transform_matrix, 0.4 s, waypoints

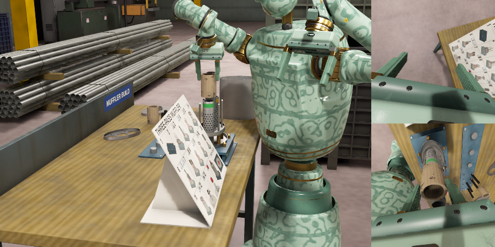R 386 -79 306, -17 -17 -97, 73 -68 -1, 54. L 443 449 388, 50 16 -85, 30 -95 0, 110. Base. Camera 1249 1307 602, -47 -84 -28, -87 49 -1
right matrix: 0.659 0.732 -0.173 0.386 0.711 -0.682 -0.173 -0.079 -0.244 -0.009 -0.970 0.306; gripper: 0.054
left matrix: 0.813 0.303 0.498 0.443 0.257 -0.953 0.160 0.449 0.523 -0.002 -0.852 0.388; gripper: 0.110
base: 0.000 0.000 0.000

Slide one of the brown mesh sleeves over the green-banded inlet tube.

right matrix: 0.661 0.732 -0.164 0.388 0.709 -0.681 -0.181 -0.078 -0.245 0.003 -0.970 0.224; gripper: 0.050
left matrix: 0.813 0.303 0.498 0.442 0.257 -0.953 0.160 0.448 0.523 -0.002 -0.852 0.388
base: 0.000 0.000 0.001
